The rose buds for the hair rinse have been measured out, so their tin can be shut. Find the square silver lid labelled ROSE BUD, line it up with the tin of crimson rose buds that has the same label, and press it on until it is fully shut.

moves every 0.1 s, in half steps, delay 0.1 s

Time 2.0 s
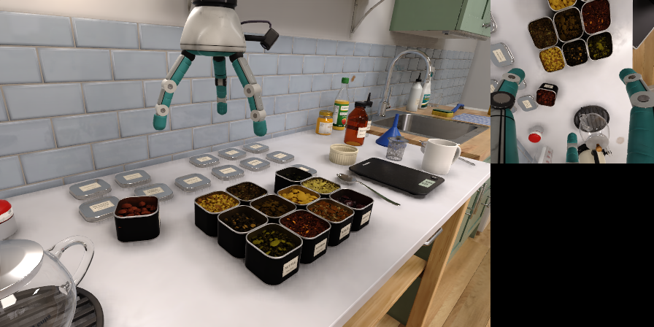C521 R487526361500600500492500400142t500418647i571541647m429541647e507465347

hold
R501500509499508502500t500504500i497498500m503498500
R504500520501522504500t500507500i494497500m506496500
R508500540501540511500t500510500i491495500m509495500
R513498557501558515500t500510500i491495500m509495500
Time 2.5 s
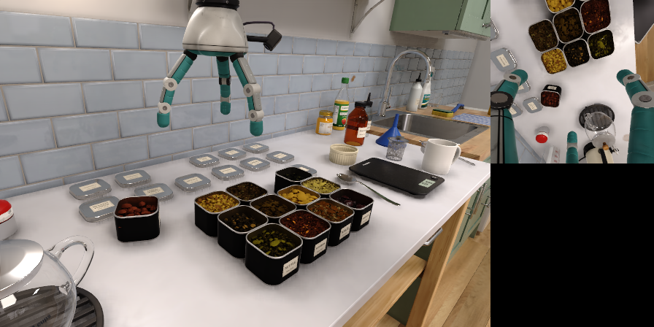C521 R488526365497600500478499402133t500425647i565537647m435537647e510465350

R519496576500574519500t500509500i491495500m509495500
R523494588498590525500t500507500i497498500m503498500
R529492598495598528500t500505500i497498500m503498500
R534490602492602529500t500499501i495497501m505497501
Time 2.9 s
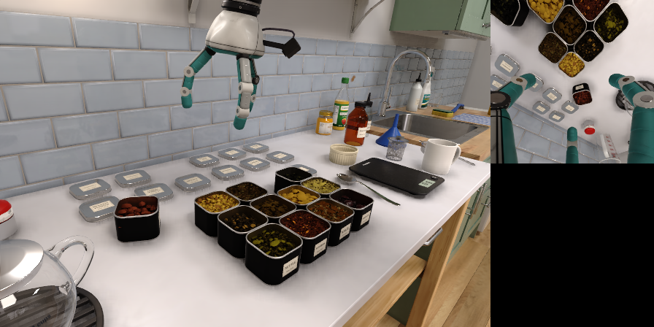C521 R492525383482598505428490432116t500435647i558533647m442533647e521465362

R539488604490602530500t500513502i475485500m525486500
R544486603489602532500t500498499i499500499m501500499
R550482603487600534500t500500499i504502499m496502499
R554480602484600537500t500495498
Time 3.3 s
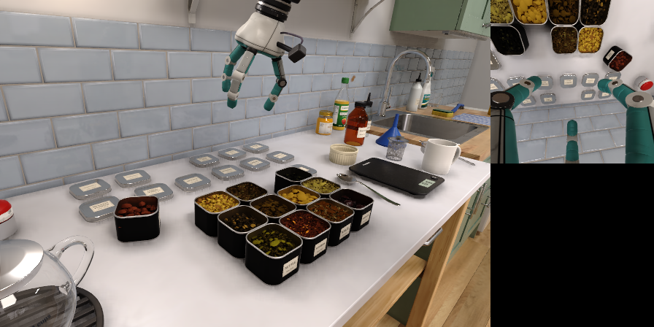C521 R500522404468594515405468496102t500437647i550529647m450529647e535465375

R559478602480600540500
R563476601480598542500
R570474599479596544500
R575472597479596546500
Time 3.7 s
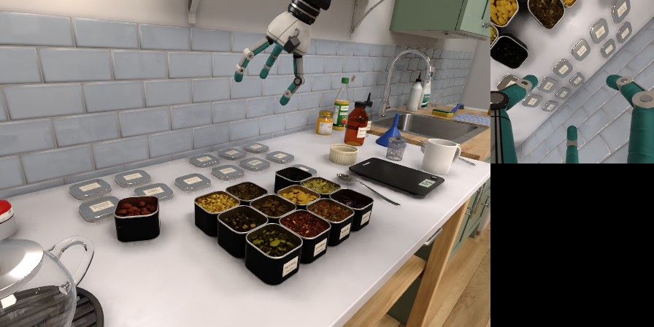C521 R513518425457586529438449560110t500437647i555531647m445531647e552465386

R582470595478594547500
R585468594477590551500
R584470585479582550500
R577472572481572544500
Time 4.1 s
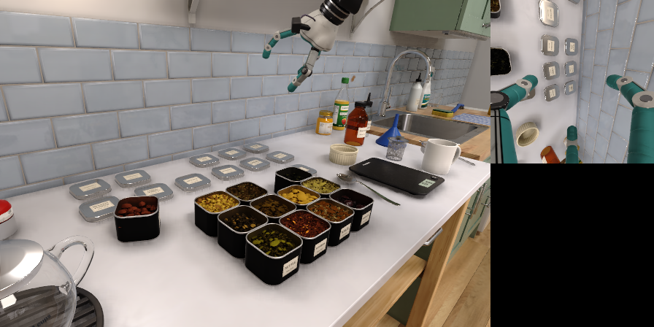C521 R530511445452576545505452587110t500437646i555531647m445531647e569465394

R564478555485556537500
R548482539491542528500
R530490525494524517500
R511494510497510508500
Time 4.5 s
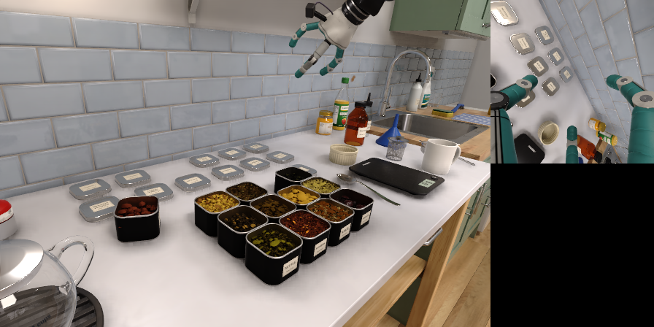C521 R540508454452570554541464584110t500437646i555531647m445531647e578465397

hold
hold
hold
hold
R500502500
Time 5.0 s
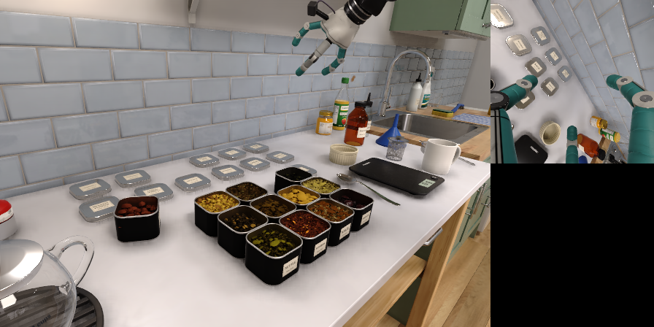C521 R540508454452569554542464583110t500437646i555531647m445531647e578465397

R500508500e498508499
R500520500e499520497
R500530500e499532497
R500540500e499538497
R500546500e498544499
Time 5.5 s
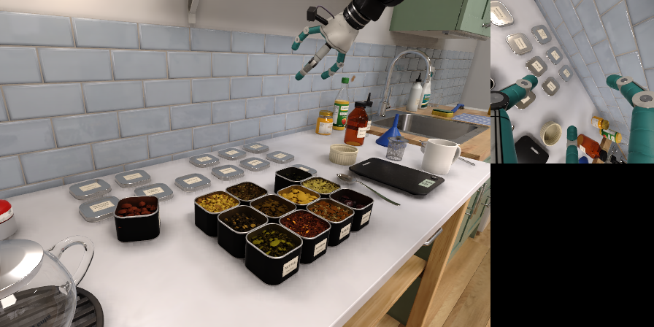C521 R540512454452569554542464583110t500437646i555531647m445531647e578470397

R500556500e497548501
R500560500e495548503
R500558500e497548503
R501556498e497546501
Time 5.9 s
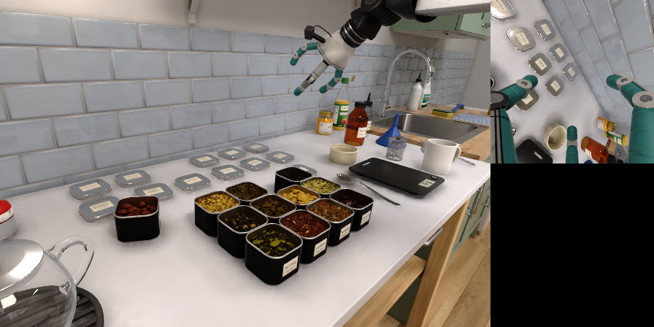C521 R540523454453571553542465584110t500437646i555531647m445531647e577480398

R501554498e498546499
R500552500e498546499
R500556500e497546501
R500556500e497546501
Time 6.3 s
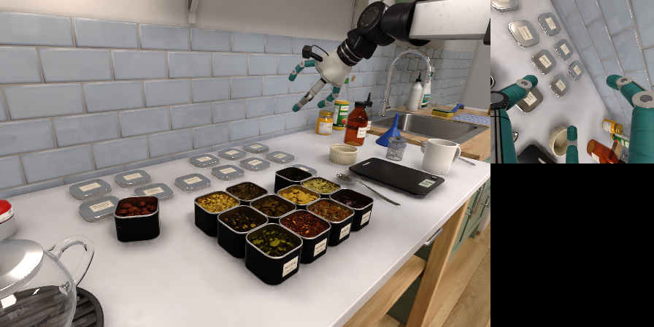C521 R540533454453570553542465584110t500437646i555531647m445531647e577490398

R500556500e497546501
R500554500e498546499
R500554500e500546500
R500552500e500546500
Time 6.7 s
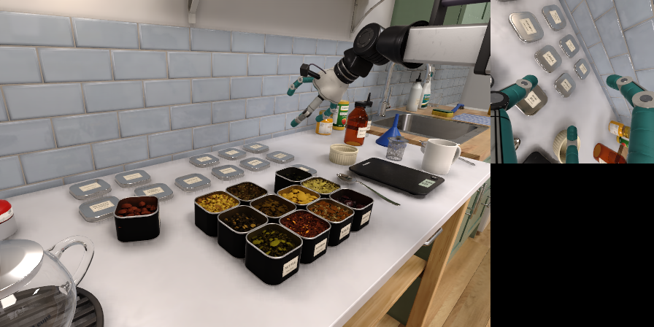C521 R540543454453571553542465584110t500437646i555531647m445531647e577500398

R500552500e500546500
R500554500e498546499
R500554500e497546501
R500554500e498546499
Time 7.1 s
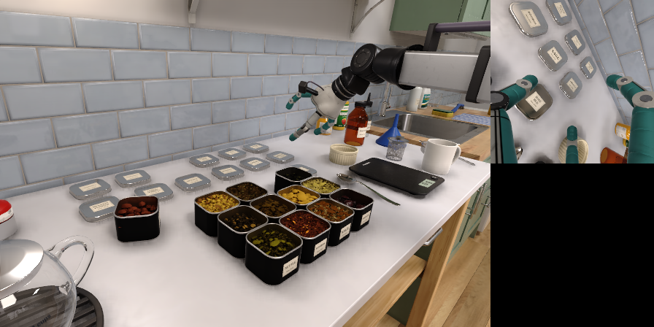C521 R540553454453571553542465584110t500437646i555531647m445531647e577510398

R500554500e498546499
R500554500e500546500
R500554500e498546499
R500552500e501546498
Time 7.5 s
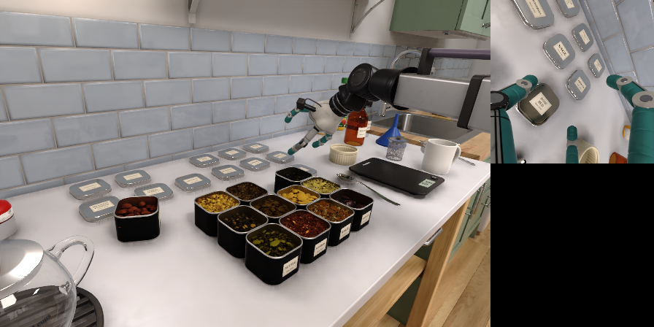C521 R540563454453571553542465584110t500437646i555531647m445531647e577520398

R500546500e501546496
R500536500e504542495
R501522498e501526496
R500510500e501510498
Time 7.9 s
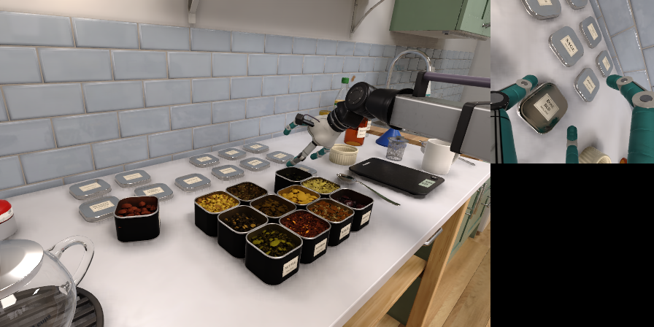C521 R540571454452569554542464583110t500437646i555531647m445531647e578529397

R500502500
hold
hold
R502506501497502497500
R502514501494502492500
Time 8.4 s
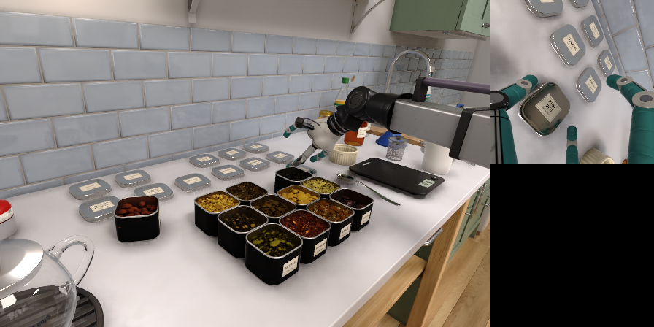C521 R540572454452569554542464583110t500437646i555531647m445531647e578529397

R500520500489502490500
R499524502487502489500
R499524504487502487500
R499522504487500487500
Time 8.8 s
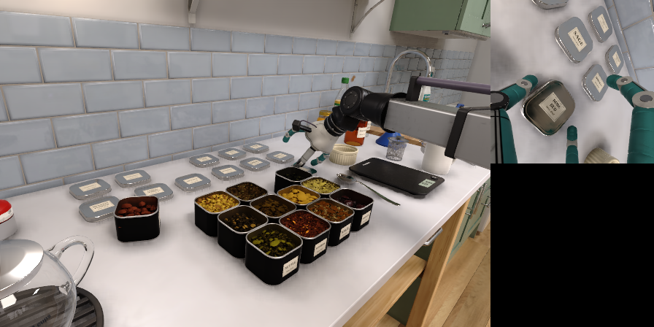C521 R541576454458576549541468585110t500437646i555531647m445531647e574529401

R497516501490500492500
R499512502491500495500
hold
hold
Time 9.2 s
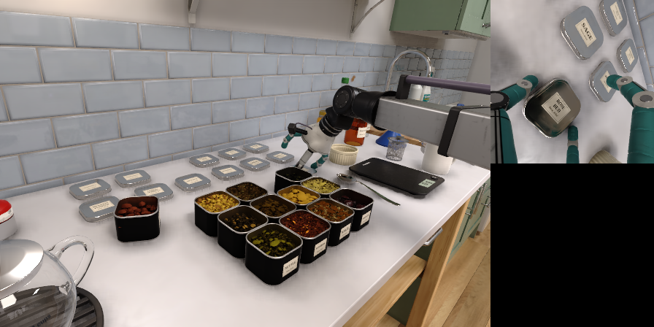C521 R541579454462582544540472587109t500438646i555531647m447534646e572529404

R499504502501498498500
Rt500497500m497496500
Rt500502501i499500500m499494501
Rt500506501i496498500m503493501
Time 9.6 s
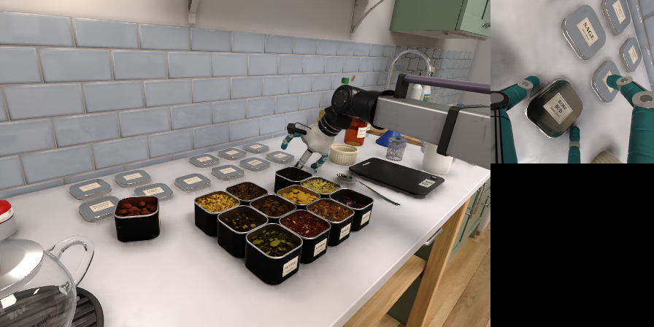C521 R540579454463582543541473587109t500440646i555531647m447536646e572529404

Rt500510501i493496500m506491501
R500502506i491495500m509488501
Rt500509501i490494500m508488501
Rt500508500i490494499m508490500
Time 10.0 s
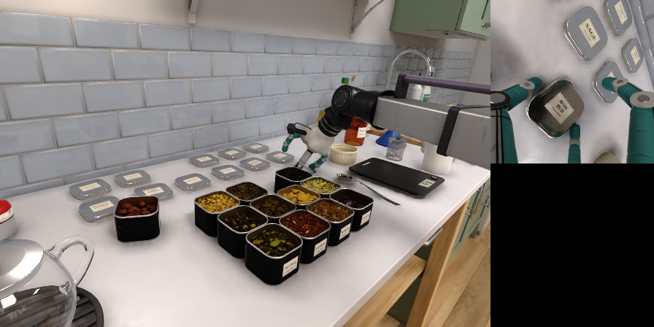C521 R540579453462583542540474588092t500444646i546527647m456530646e572529404

Rt500503500i496498500m498497500
Rt500496500i496498500
Rt500501501i497499500m502495500
Rt500505501i493496499m507493500
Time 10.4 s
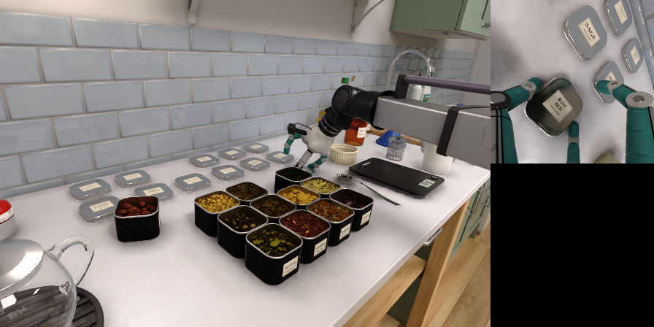C521 R540579454462582542540474588087t500443646i540523647m457528646e572529405

Rm507494500
Rt500508500i494496499m508494499
hold
hold
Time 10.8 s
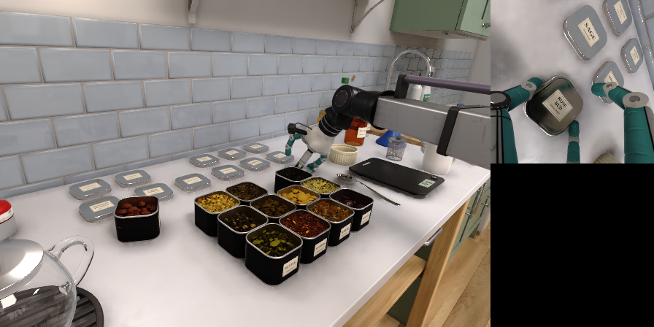C521 R540579454462582542540474588080t500443646i533519646m460528646e572529405

Rt500508500i498499500m505492499
R501498504
R501488504e496490494
R501472504e496472494
R499456502e497458495
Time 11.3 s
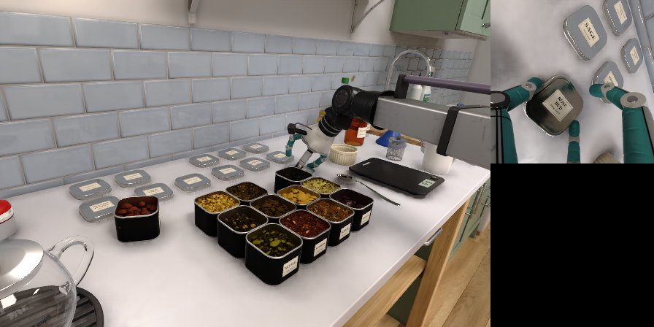C521 R541578454462582543540473588078t500444646i532518645m459528646e572527405

R501450498e497454495
R500456500503500499500e499458497
R500472500m505491500e498472499
hold
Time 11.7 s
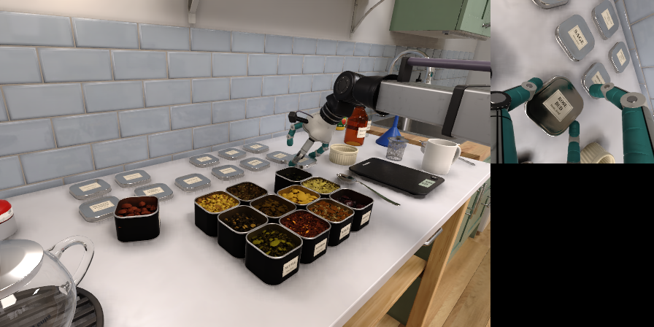C521 R541569454463582544539471587078t500444646i532518645m459528646e572519404

hold
hold
hold
R499482496511500510500
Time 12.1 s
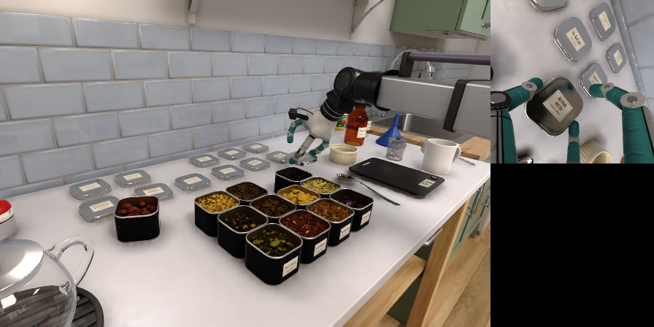C521 R541569454463582544539471587079t500444646i532518645m458527647e572519404

R500464487521498520500
R495456477524496523500
R485460474521492520500
R467472466515486513500
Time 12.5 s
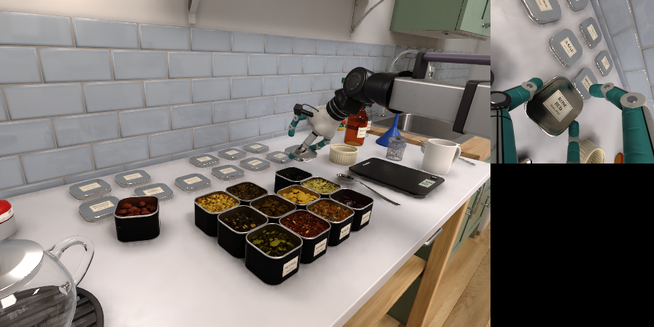C521 R539562452453571553541465584079t500444646i531518645m458527647e577519395

R452484454508480507500
R435492442503476503500
R425498435499472502500
R420500431497470501500
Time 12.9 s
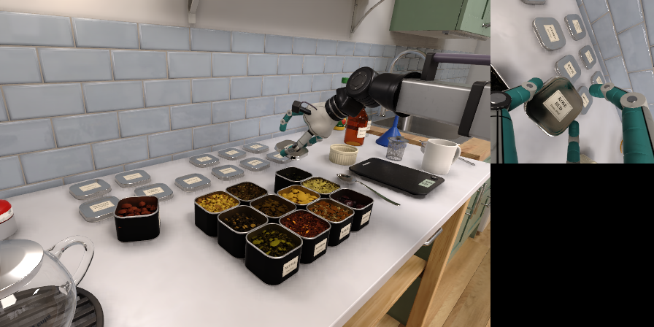C521 R528559442443566549531462587079t500444646i531518645m458527647e572519388

R418500430497470501500
R418500430497470501500
R418498430497468501500
R418498430497468501500
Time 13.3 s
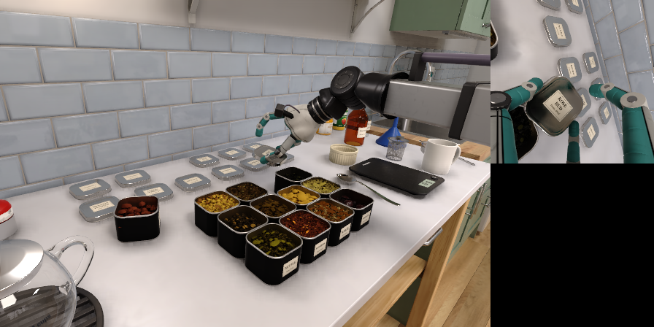C521 R511559427433566535512463592079t500444646i531518645m458527647e562519383

R420500431498470499500
R420500431500470500500
R417498432497470501500
R417498432497470501500m506490499
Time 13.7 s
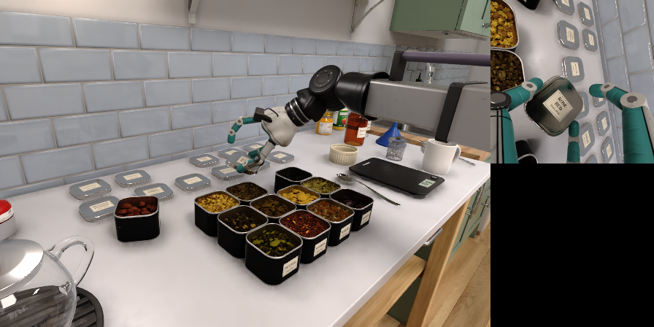C521 R495559413427566520492464593079t500444646i531518645m458527647e551519379

R418500430498470499500
R418500430498468499500
R420498431497468501500
R419498433497470501500
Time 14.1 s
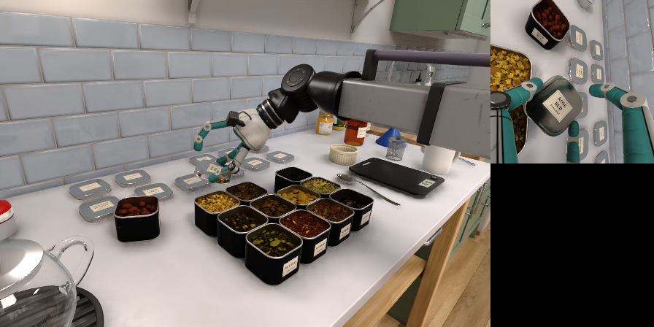C521 R478559398425566503473465590079t500444646i531518645m458527647e537519376

R420500431498470499500
R426500437500472500500
R435498447500476500500
R451498458498482499500
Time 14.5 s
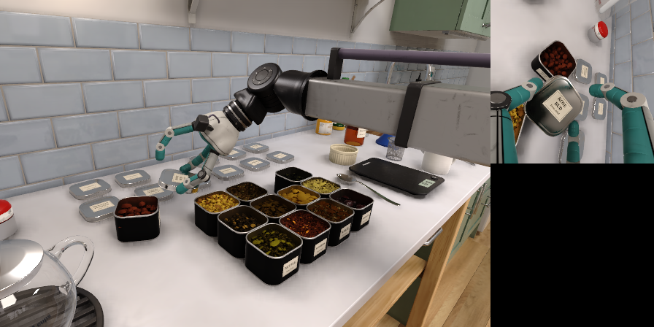C521 R462559384426566487455465583079t500444646i531518645m458527647e523519373

R466500470498488499500
R484500486
R496498494500498500500
R498498499
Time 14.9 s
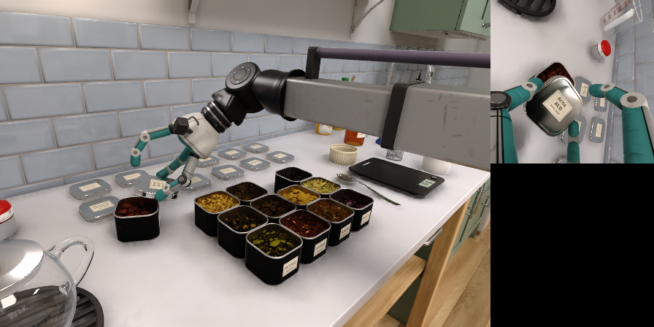C521 R456559379427566481449466579079t500444646i531518645m458527647e518519372

hold
R498500499
R490502492498500499500
R479504487497498497500
R470508482498498493500
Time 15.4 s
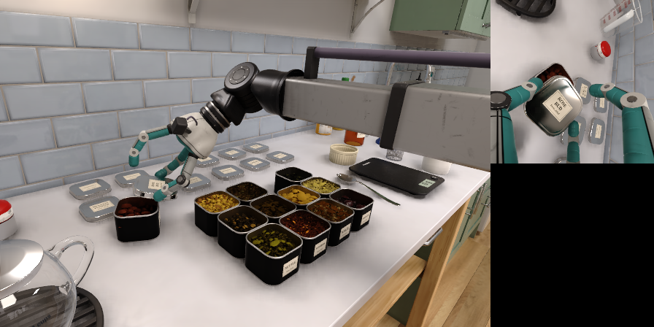C521 R454559378427566481449467579079t500444646i531518645m458527647e516519372

R470512484497500491500
R475514485494500487500
R482514490492500487500
R487514494496500488500
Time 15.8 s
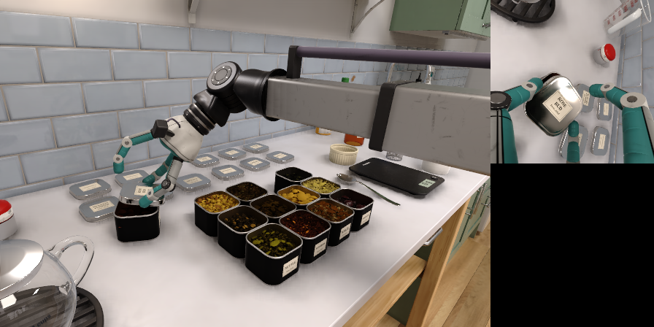C521 R449562375432570478446474580079t500444646i531518645m458527647e508519371

R493512496499498491500
R494508494500498494500
R492504491
R492502487501500498500
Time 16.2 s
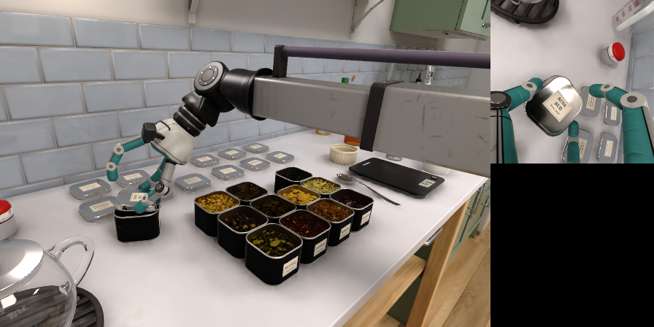C521 R447564374437574477444478580079t500444646i531518645m458527647e504519371

R494502487
R494504492505500497500
R497508495511500497500
R499510496514500496500m507492499
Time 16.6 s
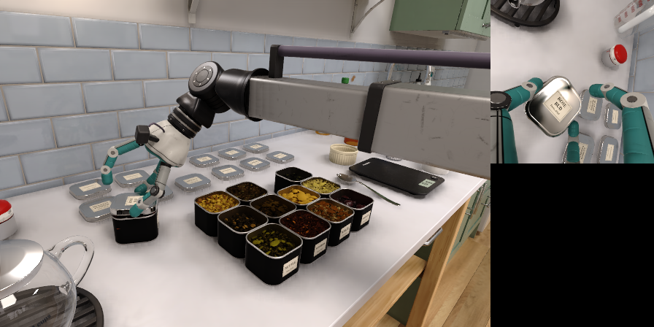C521 R446565372438575478444477579079t500444646i531518645m458527647e503519368

R501512496515500494500
hold
hold
R500500500
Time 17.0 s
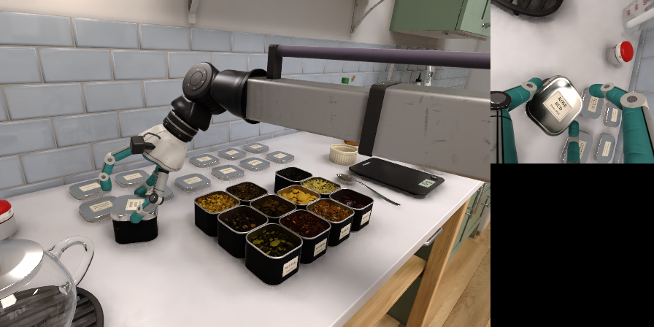C521 R446567371440578484443472577079t500444646i531518645m458527647e502519364

hold
Rt500505500m505493499
Rt500502500m502498500
Rt500499500m499500500
Ri501501500
